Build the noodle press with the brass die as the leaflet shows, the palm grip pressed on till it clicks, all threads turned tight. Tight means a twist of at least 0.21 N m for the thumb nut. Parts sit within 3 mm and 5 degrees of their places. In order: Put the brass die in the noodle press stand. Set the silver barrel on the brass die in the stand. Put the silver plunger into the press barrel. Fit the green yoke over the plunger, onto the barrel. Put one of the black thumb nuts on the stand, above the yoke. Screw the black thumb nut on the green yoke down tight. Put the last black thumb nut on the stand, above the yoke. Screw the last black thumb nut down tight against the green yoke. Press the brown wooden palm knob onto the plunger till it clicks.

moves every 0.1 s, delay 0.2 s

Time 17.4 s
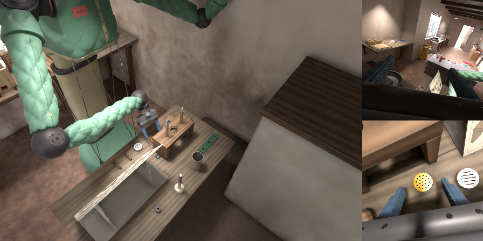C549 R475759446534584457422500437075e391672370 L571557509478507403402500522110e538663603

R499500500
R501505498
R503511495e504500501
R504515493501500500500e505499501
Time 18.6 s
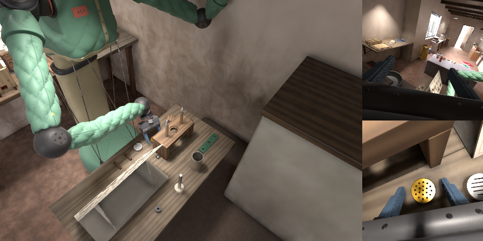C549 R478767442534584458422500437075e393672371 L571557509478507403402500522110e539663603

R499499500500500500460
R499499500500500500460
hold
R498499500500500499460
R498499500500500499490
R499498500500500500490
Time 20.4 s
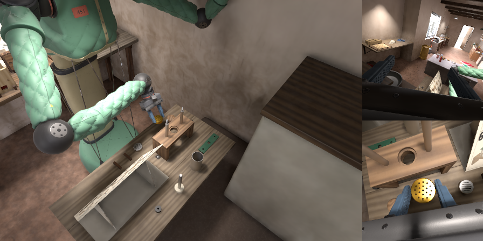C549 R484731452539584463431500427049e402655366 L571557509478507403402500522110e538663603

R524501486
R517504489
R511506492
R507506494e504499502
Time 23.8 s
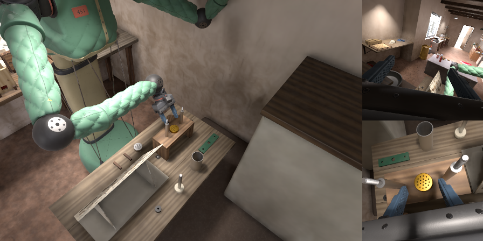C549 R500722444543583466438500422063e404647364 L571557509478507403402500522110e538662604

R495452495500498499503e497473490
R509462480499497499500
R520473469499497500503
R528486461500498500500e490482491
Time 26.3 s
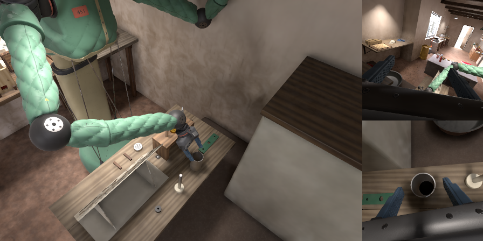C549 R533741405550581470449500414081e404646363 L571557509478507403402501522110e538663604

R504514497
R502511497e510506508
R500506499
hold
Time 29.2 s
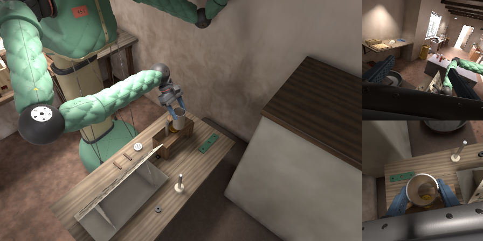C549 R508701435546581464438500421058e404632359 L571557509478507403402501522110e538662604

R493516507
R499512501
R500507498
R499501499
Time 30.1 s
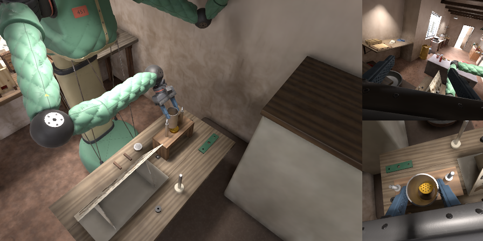C549 R502711443545581463436500423058e406640362 L571557509478507403402500522110e538663604

R508506492
R504506496
R501506498
R499505499
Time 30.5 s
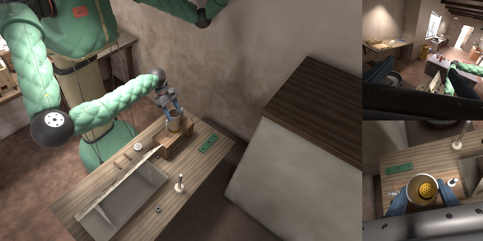C549 R505713440545581463436500423058e406641362 L571557509478507403402500522110e539663604

R498505500e503502503
R498506501e504502503
R499506501
R498506500
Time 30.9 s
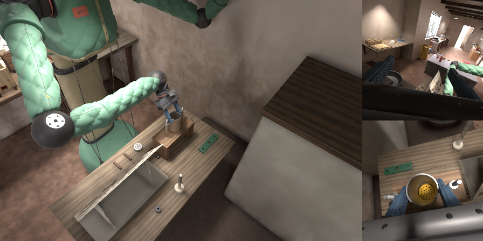C549 R505716440545581463436500423058e406642363 L571557509478507403402500522110e538662604

R498503499
hold
hold
hold
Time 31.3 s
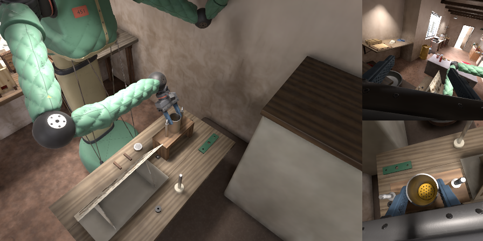C549 R505719440545581463436500423058e406643363 L571557509478507403402500522110e538663604

R499499500500500500510
hold
hold
hold
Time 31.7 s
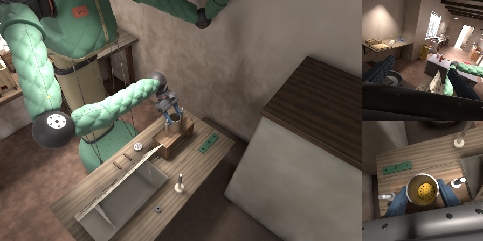C549 R505719440545581463436500423067e406643363 L571557509478507403402500522110e538663604

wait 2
R495490502
R491480505500501500497
R486466508500503500500e505488499
R484456508500506500500e507485499
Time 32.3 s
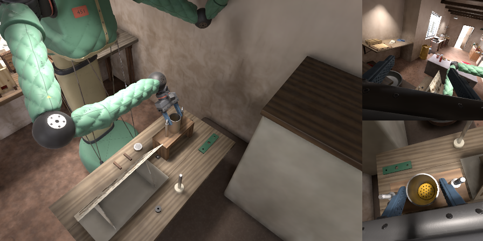C549 R505718440545581463436500423068e406643363 L571557509478507403402500522110e538663604

R486456503500510500500e507486499
R490464494500513500495e505491500
R497474477500515500500e498493497
R503482461500517500496e492493494
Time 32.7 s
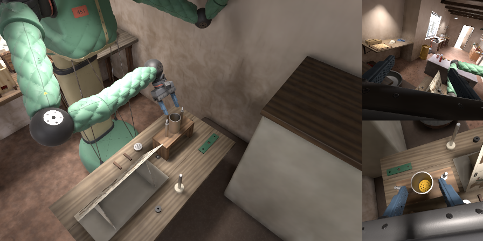C549 R499703443542581459430500429065e408638362 L571557509478507403402501522110e538663604

R507491451500518500500e489495493
R510497447500518500497
R511504447499518500500
R512510447499518500496
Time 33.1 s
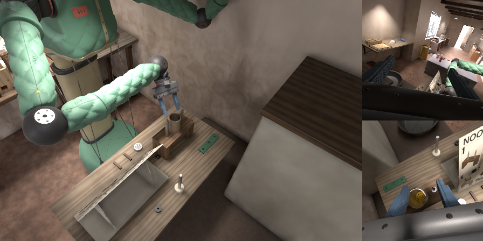C549 R500695429531582451415500447056e404634359 L571557509478507403402500522110e539662603

R512518450500519500500
R512524453500519499496e501512504
R511531458500518499500
R511535462499517499497
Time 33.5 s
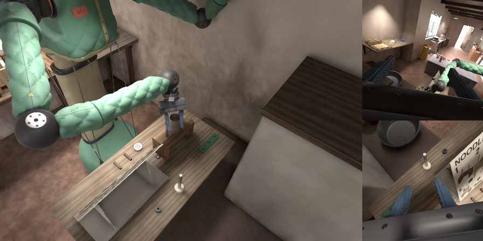C549 R505699407516582445404500471049e400636358 L571557509478507403402500522110e538663604

R510538464499517500500
R509538466500516500500
R507534470500512499500
R504528477500508499500
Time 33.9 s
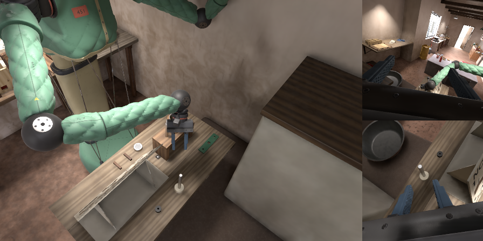C549 R510714390502581442400500497042e401643360 L571557509478507403402500522110e538663604

R501520484
R499513489
R498506494
hold
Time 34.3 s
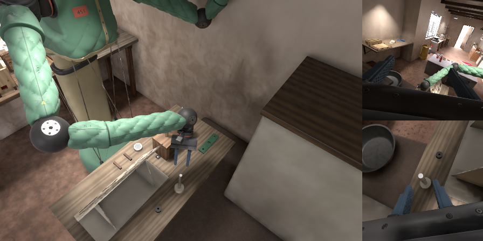C549 R512727380494581442401500510042e402649363 L571557509478507403402500522110e538663604

R499499500
R499499500500501500500e509499504
hold
hold
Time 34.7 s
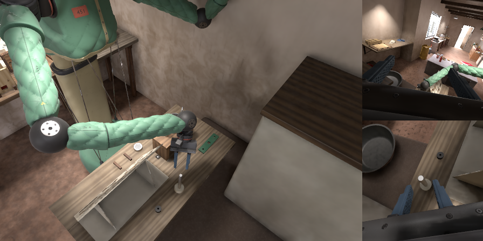C549 R512729378495581442400500510042e401650363 L571557509478507403402501522110e538663604

R499504497
R499510493
R499515489
R499516488
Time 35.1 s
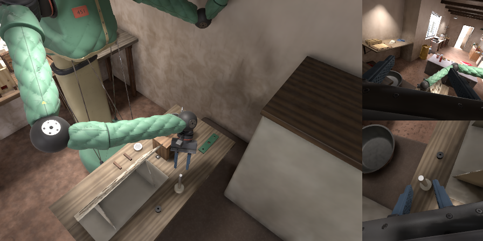C549 R512729378494581442401500511042e402649363 L571557509478507403402500522110e538663604

R499515488
R499513491
R498509493
R498507495
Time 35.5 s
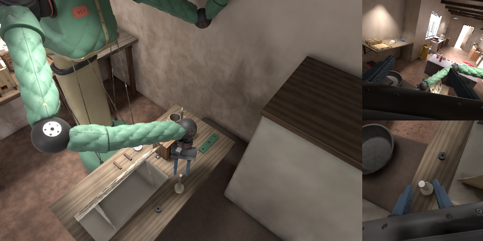C549 R512736373494581442401500511042e402652364 L571557509478507403402500522110e538663604

R498503496
hold
hold
hold
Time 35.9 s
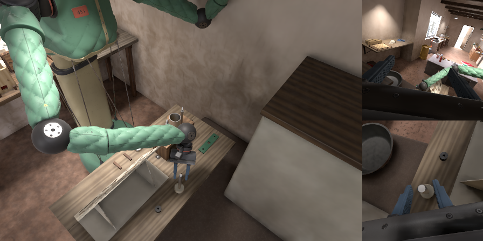C549 R512740371494581442401500510042e401653364 L571557509478507403402500522110e538663604

R499498500500499500460
hold
hold
hold
hold
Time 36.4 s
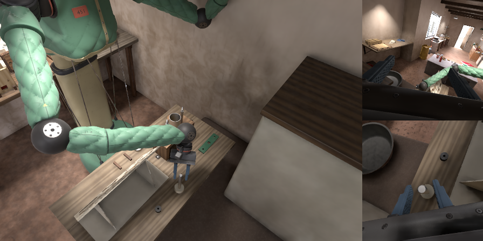C549 R512740371494581442400500510042e401653364 L571557509478507403402500522110e538663604

hold
hold
hold
R499498500
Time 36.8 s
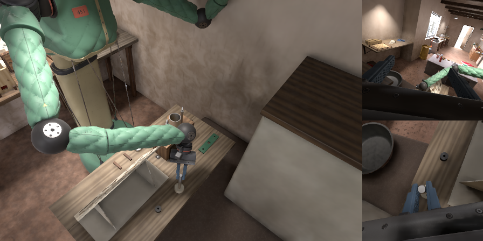C549 R512740371494581442400500510015e401653364 L571557509478507403402500522110e538663604

R498490501
R498480503
R497468509500496500500
R496459517500491500500
R494454524500487500500e498479491
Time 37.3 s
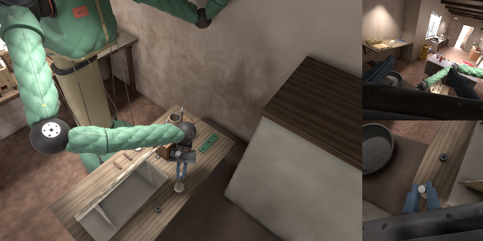C549 R512736371494581442400500510015e400652363 L571557509478507403402500522110e538663604

R494452528500485499500e498477491
R493454529500484500500e498479492
R493453530500484500500e499479493
R493453529500484500500e499479493
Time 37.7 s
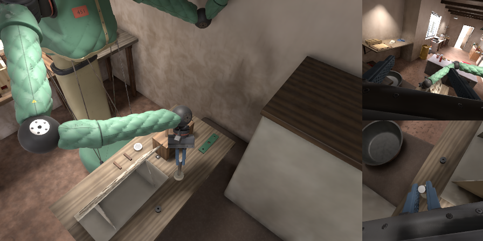C549 R511719380504581442400500493015e397643359 L571557509478507403402501522110e538663604

R493452530500484500500e500478494
R494453530500485500500e501479495
R494452530500485500500e502479496
R493453530500484500500e502478496
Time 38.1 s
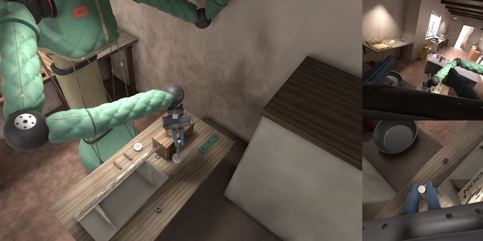C549 R509700393517581445405500470015e394633355 L571557509478507403402500522110e538663604

R493454530500484500500e503478497
R493453531500484500500e504478498
R492454533500484500500e505479499
R492460536500483500500e505482499
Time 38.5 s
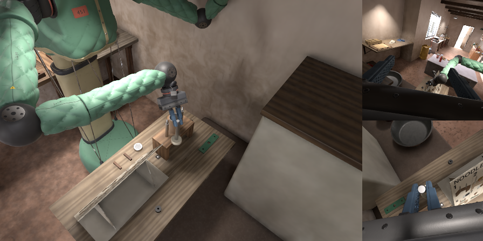C549 R507681405529581450414500449015e393623352 L571557509478507403402500522110e538663604

R491469539500482500500e507486501
R490485542500481500500e507496502
R489499544500481499500e509503504
R490516542501483499500e510513506
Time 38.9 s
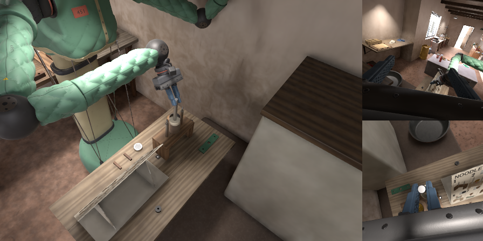C549 R504666420540582458428500430015e395615352 L571557509478507403402500522110e538663604

R491525538500485500500e511516506
R494525528500489500500
R496521520500492500500
R499515509
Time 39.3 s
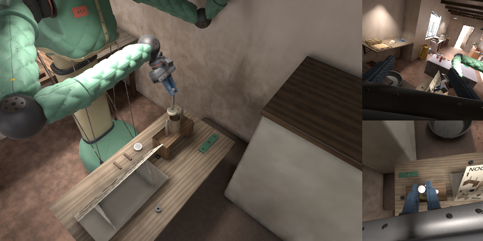C549 R501670437550581470448500415015e398618353 L571557509478507403402500522110e538662604

R501510502
R501505499
hold
hold
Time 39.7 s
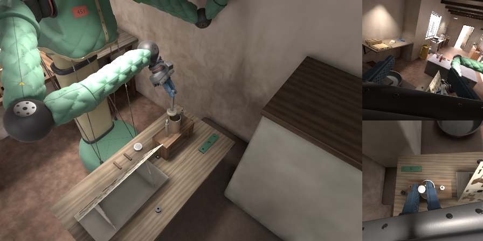C549 R501678443552581473454500411015e400623355 L571557509478507403402500522110e538663604

hold
R504502496
R509505494
R508507494
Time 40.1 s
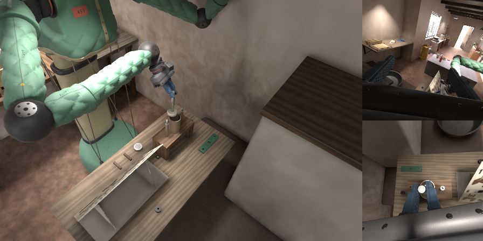C549 R502679442552581473454500411015e400623355 L571557509478507403402500522110e538663604

R503506497
R500506499
R499506500e502503501
R498509500e502503501
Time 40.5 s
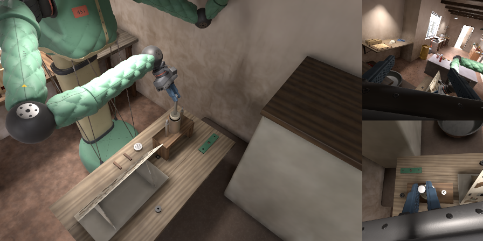C549 R505682440552581473454500411015e400625355 L571557509478507403402500522110e538663604

R498514500
R498520500
R499526500
R499529499
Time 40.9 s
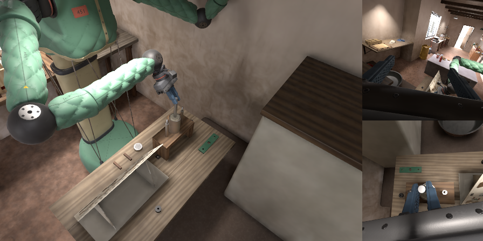C549 R505687440552581473454500411015e400627356 L571557509478507403402501522110e538663604

R499529499e501516504
R499526499e501514504
R498523500e502512504
R498518500
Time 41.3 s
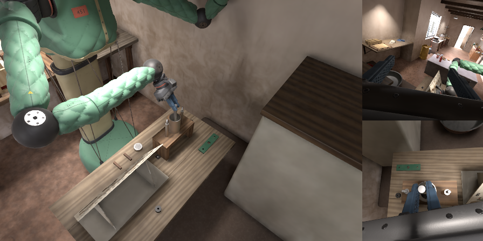C549 R505699440552582474454500411015e400633357 L571557509478507403402500522110e538663603

R499511500
hold
hold
R498500499
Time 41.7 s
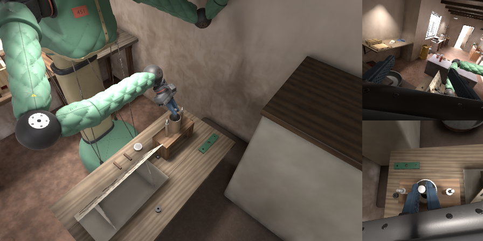C549 R505705440552581473454500411015e399637358 L571557509478507403402500522110e538663604

hold
R499500499500500500510
hold
hold
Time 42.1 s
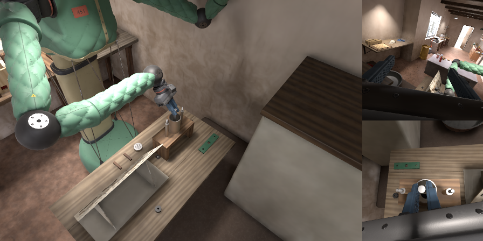C549 R505705440552581473454500411015e399637358 L571557509478507403402500522110e538663604

hold
hold
hold
hold
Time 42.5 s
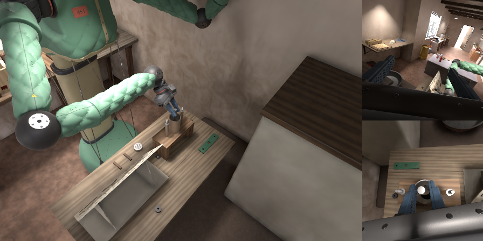C549 R506706440551581473454500411025e399638358 L571557509478507403402500522110e539663603

hold
R494490502
R491482504500499500500
R494476504500498500500
R502476503500496501505e505485498
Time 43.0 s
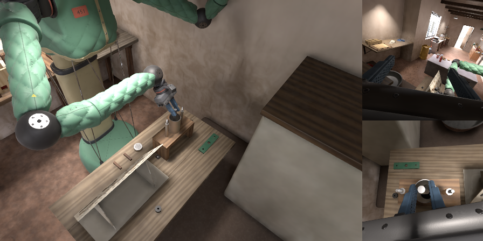C549 R505705440552581473454500411025e399637358 L571557509478507403402500522110e538663604

R517482499500490501500e507482499
R531491496500484502504e509482500
R540498493499481502500e513484503
R543500493499481502504e516487505
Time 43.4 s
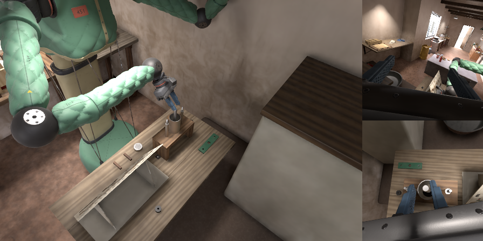C549 R507696441553582477461500408030e400631356 L571557509478507403402501522110e538662604

R541504494500481502500e517488506
R536509495500481502504
R532515496500481502500
R528522497500480502504
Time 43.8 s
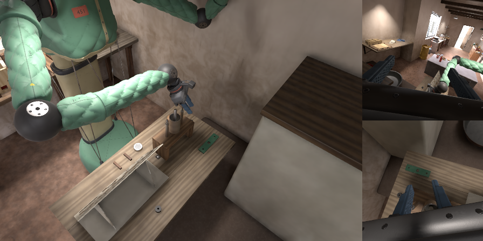C549 R524697438554584491487498401038e405625357 L571557509478507403402500522110e538663604

R523528498500481502500
R519532500499481502504e520506513
R516537501499481502500e522508515
R514540502499481502504e521513516
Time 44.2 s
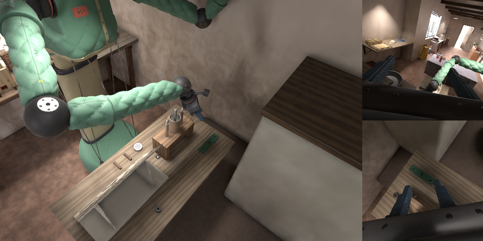C549 R537706437551586506515498401046e411624360 L571557509478507403402500522110e538663604

R511545502500481502500e522517518
R511544502500481502504
R510544502499481502500
R510545503499480502504
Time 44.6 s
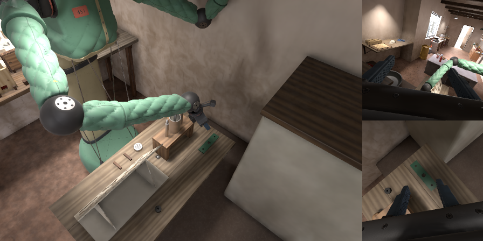C549 R544724437545587518541498409054e418628365 L571557509478507403402500522110e538663604

R510544502499480502500
R510544503500481502500
R509540504500485501500
R508536505499488501500
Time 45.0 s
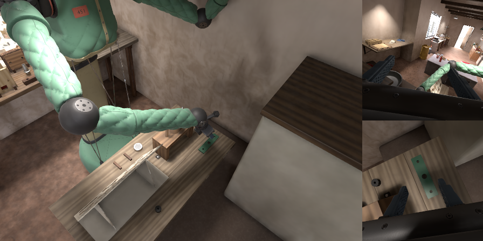C549 R549743438535589529565499424062e425638373 L571557509478507403402500522110e538662604

R506524505
R503516506499498500503
R500507502
R499501501
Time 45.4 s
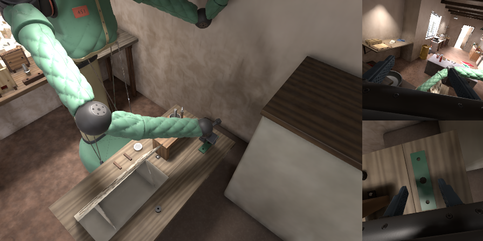C549 R553758440528590534577500436062e431650382 L571557509478507403402500522110e538662604

hold
hold
hold
hold
